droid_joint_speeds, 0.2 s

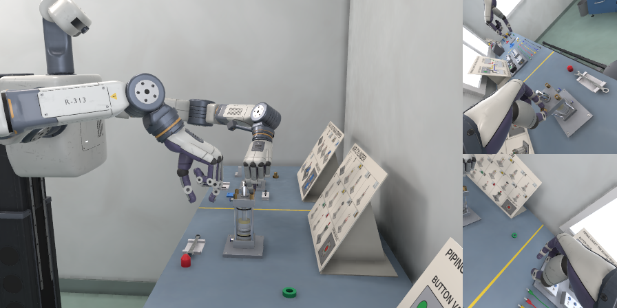R joints 129 83 -122 117 82 -61 26, 501 -370 272, 0 0 -100, 98 17 0, 12, tips 15 28 124, 16 66 126, 7 44 74, -10 40 66, -22 39 60. L joints 80 23 -80 71 111 -72 -59, 583 20 174, 0 -1 -100, 20 98 -1, 0, tips 15 -36 124, 16 -56 125, 7 -45 63, -10 -43 56, -22 -41 51. Torso joints 710. Base. Camera 629 -1146 517, -9 98 -20, 100 9 -1

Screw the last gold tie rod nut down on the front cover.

[0.00, 0.00, 0.00, -0.01, 0.00, 0.00, 0.00, 0.88, 0.000, 0.000, 0.000, 0.000, 0.000, 0.000, 0.000, 0.000, 0.000, 0.000, 0.000, 0.000, 0.000, 0.000, 0.000, -0.02, 0.06, 0.00, 0.09, -0.05, 0.10, 0.17, 0.99, -0.003, 0.041, 0.010, -0.006, -0.042, 0.010, 0.000, 0.000, 0.000, 0.000, 0.005, 0.004, 0.000, 0.000, 0.000, 0.000, 0.000, 0.000, 0.00]
